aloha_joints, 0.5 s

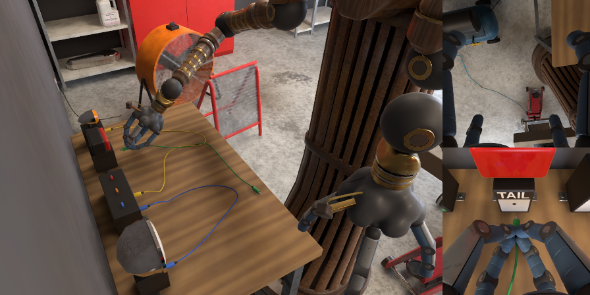R joints 104 70 -122 119 -161 39 9, 586 -541 61, 71 -9 -70, -58 -64 -51, 6, tips 0 -13 177, 12 0 177, 1 12 178, -13 -2 177. L joints 83 97 -82 133 -80 91 -12, 467 384 356, -1 0 -100, 46 -89 0, 195, tips 0 110 179, 110 0 179, 0 -110 179, -110 0 179. Torso joints 407. Camera 890 531 898, -44 -63 -63, -81 58 -1
[1.454, 1.688, -1.430, 2.327, -1.388, 1.596, -0.208, 1.00, 0.000, 0.110, 0.179, 0.110, 0.000, 0.179, 0.000, -0.110, 0.179, -0.110, 0.000, 0.179, 1.816, 1.222, -2.123, 2.070, -2.814, 0.687, 0.164, 0.03, 0.000, -0.013, 0.177, 0.012, 0.000, 0.177, 0.001, 0.012, 0.178, -0.013, -0.002, 0.177, 0.407]

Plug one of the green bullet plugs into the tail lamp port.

[1.453, 1.687, -1.431, 2.327, -1.389, 1.596, -0.208, 1.00, 0.000, 0.110, 0.179, 0.110, 0.000, 0.179, 0.000, -0.110, 0.179, -0.110, 0.000, 0.179, 1.813, 1.220, -2.122, 2.070, -2.815, 0.691, 0.164, 0.00, 0.000, -0.011, 0.176, 0.008, 0.000, 0.175, 0.000, 0.006, 0.174, -0.008, 0.000, 0.175, 0.407]
